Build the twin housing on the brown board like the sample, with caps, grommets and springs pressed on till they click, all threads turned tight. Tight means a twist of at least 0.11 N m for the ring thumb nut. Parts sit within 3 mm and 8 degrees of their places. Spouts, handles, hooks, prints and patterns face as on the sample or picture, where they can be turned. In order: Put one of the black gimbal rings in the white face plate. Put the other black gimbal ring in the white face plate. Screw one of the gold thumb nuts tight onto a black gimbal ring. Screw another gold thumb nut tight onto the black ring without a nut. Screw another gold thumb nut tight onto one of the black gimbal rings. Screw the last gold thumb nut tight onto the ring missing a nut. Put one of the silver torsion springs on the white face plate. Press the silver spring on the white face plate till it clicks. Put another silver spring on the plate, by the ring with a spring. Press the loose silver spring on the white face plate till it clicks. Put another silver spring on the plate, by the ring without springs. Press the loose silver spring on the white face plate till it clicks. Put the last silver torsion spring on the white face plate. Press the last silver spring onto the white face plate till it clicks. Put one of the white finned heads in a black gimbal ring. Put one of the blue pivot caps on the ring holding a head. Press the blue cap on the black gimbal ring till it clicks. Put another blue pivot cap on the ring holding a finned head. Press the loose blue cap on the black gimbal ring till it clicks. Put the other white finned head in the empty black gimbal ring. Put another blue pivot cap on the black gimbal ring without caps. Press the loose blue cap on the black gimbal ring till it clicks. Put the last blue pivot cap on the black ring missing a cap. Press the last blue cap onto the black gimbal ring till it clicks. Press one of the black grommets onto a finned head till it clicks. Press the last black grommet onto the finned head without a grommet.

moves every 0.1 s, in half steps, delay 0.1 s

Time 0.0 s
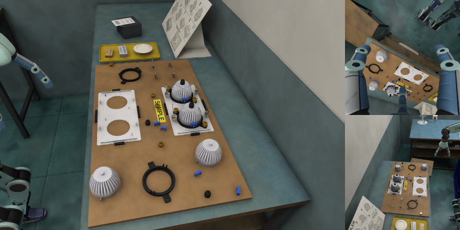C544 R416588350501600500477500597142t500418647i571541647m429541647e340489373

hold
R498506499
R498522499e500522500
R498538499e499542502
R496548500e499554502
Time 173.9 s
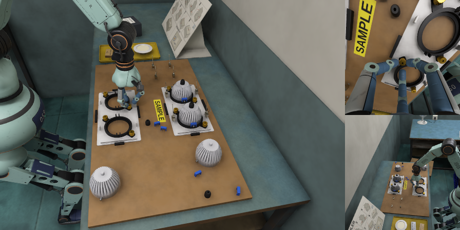C544 R464649422500600500401500485021t500481646i516509646m484509646e405522426

hold
hold
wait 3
R500502500500450500500t500505500i496498500m504497500
R500504500500400500500
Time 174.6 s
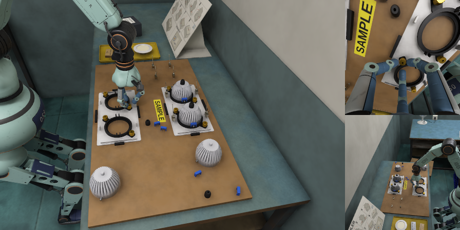C544 R464649422500600500401500486022t500481646i517509647m484509647e405522426

R500504500500384500500t500505500i495498500m505497500
R500502500502384501500t500505500i495498500m505498500
R500502500502382501500t500505500i495497500m505498500
R501502498500390500500t500505500i495497500m505497500
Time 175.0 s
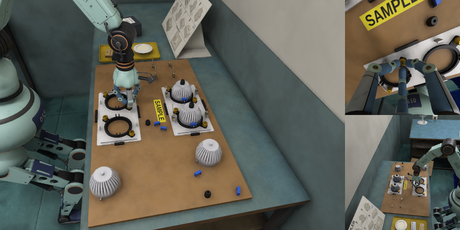C544 R464649422500600500443500418011t500486647i512507647m488507647e406522426

R500502500500432500500t500505500i495497500m505497500
R500502500500476500500t500505500i495497500m505497500
R500504500t500505500i495497500
R500508500t500505498i494496496m507496496
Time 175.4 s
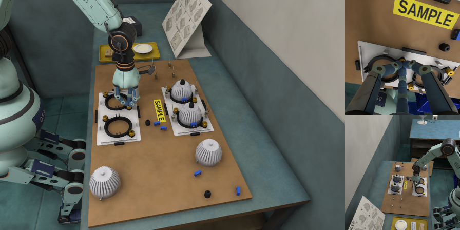C544 R464650422500600500492500400000t500492647i507504648m493504648e406523426

R500514500t500505497i493496496
R499524502t500505497i493496496m508495496
R499530502t500508497i490494495m511494495
R499538502502510501500t500513493i483490489m518490489
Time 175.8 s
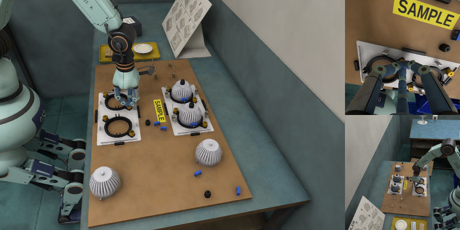C544 R464650422501600499492499400000t500493647i507504647m493504647e407523426

R499542502501550503500t500518490i477487484m523487484
R500544500501594503500
R500542500499616502500
R500542500499620502500
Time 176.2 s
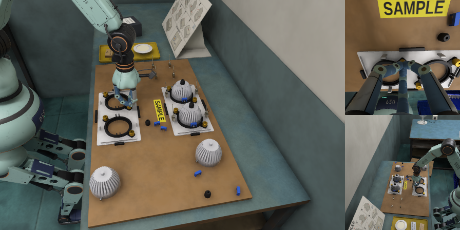C544 R464650422501600500457500410000t500495646i506503646m495504646e407523426

R500542500499620502500
R502540501499612502500t500515492i479489487m519486487
R503534499501570503500t500515491i478489486m520485486
R503528499501528503500t500516491
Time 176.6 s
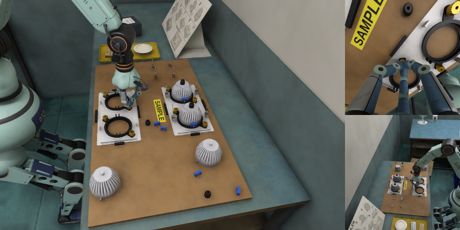C544 R464650422501600500402501480000t500495646i507502646m497507646e407523426

R502526501i477489485
hold
Rm519483485
hold
Rt500515491i478489485m519485485
R500518500t500508495i485494491m511489491
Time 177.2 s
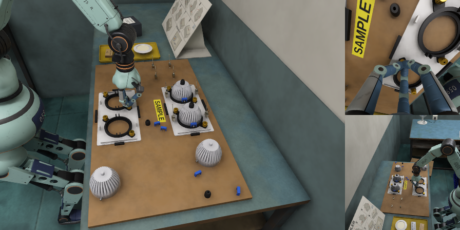C544 R464650422500600500401500485000t500495646i507502646m497507646e407523426

R500508500t500493499i501503498m496499498
R502496501t500483500i512509500m485505500
R500484500t500484501i513509501m484506501
R500472500
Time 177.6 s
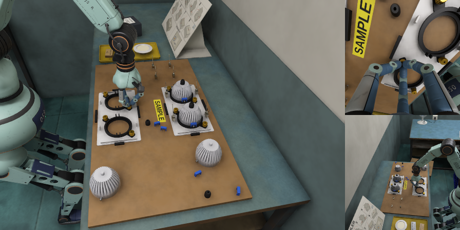C544 R464650422499600500401499485011t500485646i511506645m491508645e406523426

R502466504500494500500i506504501
R515466528500466500500
R529470556500436500500m499500500
R537480573500414500500
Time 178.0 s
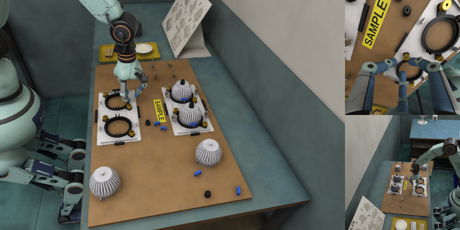C544 R466642426500600500405500469030t500477647i520511647m481512647e403521427

R542490583502400501500
R544494584502398501500
R544494584503398499500
R543494586503396499500
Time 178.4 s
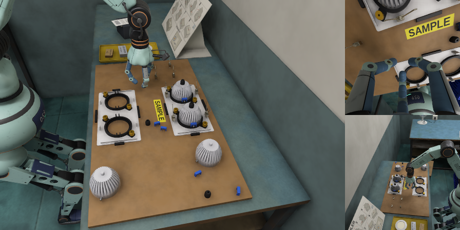C544 R476639447500600499460499408030t500477647i520512647m480512647e408525435

R544494587503396499500
R543496586502398501500
R543496586502396501500
R543494586503396499500
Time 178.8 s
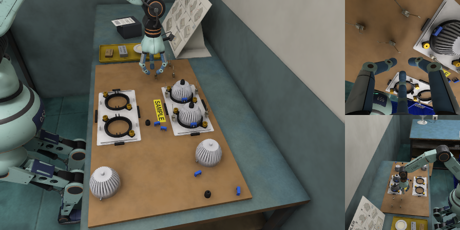C544 R485638464499600499528500404030t500477647i520512647m480512647e413530441

R544494584503398499500
R544494587503396499500
R544496587503398499500
R543500586501398498500
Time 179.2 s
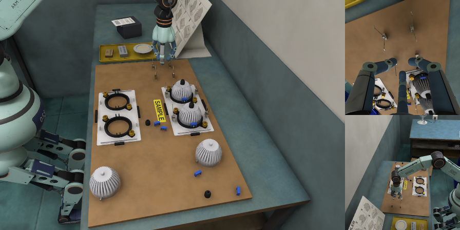C544 R494637483499600500588500453030t500477647i520512647m480512647e420540449

R540508579500402500500
R533536561502424501500
R520562539503452499500
R510560518501476498500
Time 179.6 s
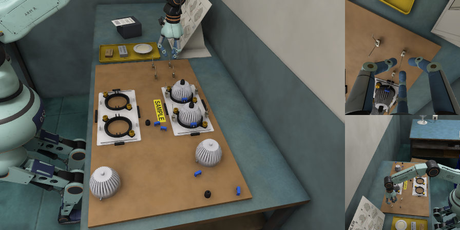C544 R502642498499600500599501515030t500477647i520512647m480512647e427555459

R503540507
R500522500
hold
hold
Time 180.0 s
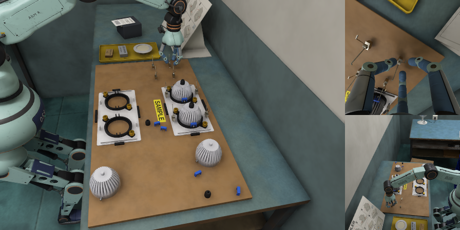C544 R502650500500600500598500521030t500477647i520512647m480512647e430561461

hold
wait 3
R497508501
R497516501
R497518501500498500500
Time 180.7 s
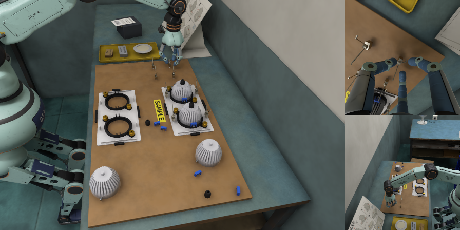C544 R502650500500600500598500521030t500477647i520512647m480512647e430560461

R500516500
R500510500
R500504500
hold
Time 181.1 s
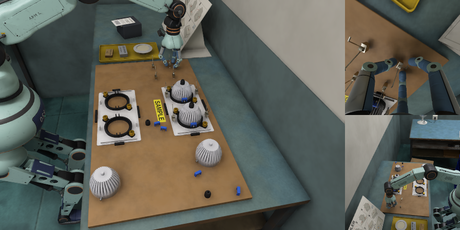C544 R502654500500600500598500521030t500477647i520512647m480512647e430562461

hold
Rt500505500i495497500m504497500
hold
Rt500505500m504497500
Rt500505500i495497500m505497500
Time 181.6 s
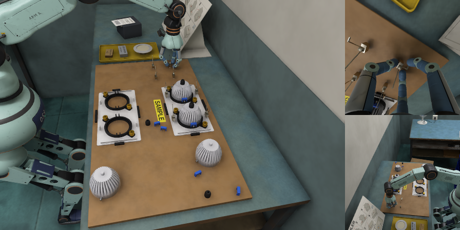C544 R502654500500600500598500521021t500481647i516509647m484509647e430562461

Rt500500499i495497500m505498500
Ri495497500m505498500
Ri495497500m505497500
Ri495497500m505497500
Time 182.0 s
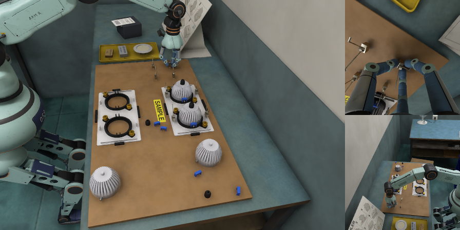C544 R502654500500600500598500521015t500481646i512507647m488507647e430562461

Ri495497500m505497500
Rt500499500i494497499m505497499
Rt500501500i498499499m502499499
Rt500504499i496497497m504497497
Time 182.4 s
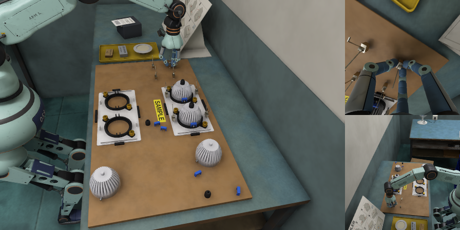C544 R502654500500600500598500521009t500480646i507504647m493504647e430562461

Rt500504499
Ri495497497m504497497
hold
hold
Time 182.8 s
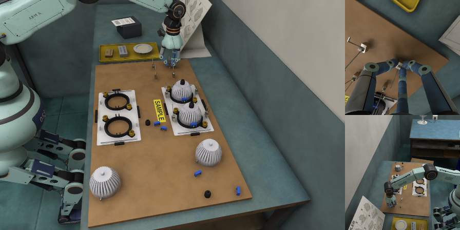C544 R502654500500600500598500521007t500481647i507504646m493504646e430562461

Rm504498498
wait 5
R500498500
R500494500
R500490500
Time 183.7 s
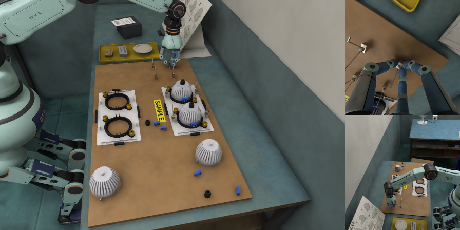C544 R502653500500600500598500521007t500481647i506504646m493504646e430561461

R500484500
R500476500
R500466500
R491458485
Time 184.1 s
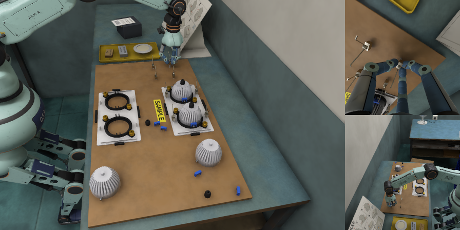C544 R502649500500600500598500521007t500481647i506504646m493504646e429559461

R476450456
R462456424
R451476401
R442492390
